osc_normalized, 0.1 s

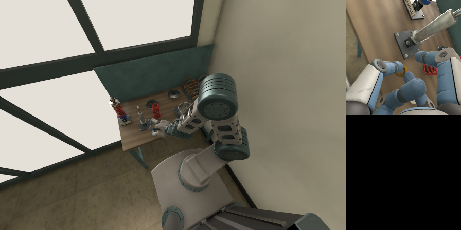R 400 92 76, 62 35 -70, 48 -87 0, 8, tips 0 -13 159, 43 0 158, 0 14 156, 24 0 98. Base. Camera 7 135 749, 54 -23 -81, -39 -92 0

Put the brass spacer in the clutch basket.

[0.004, -0.149, 0.024, 0.002, 0.000, -0.064, 1.00, 0.000, 0.000, 0.000, 0.000, 0.000, 0.000, 0.000, 0.000, 0.000, 0.000, 0.000, 0.000, 0.000, 0.000, 0.000]
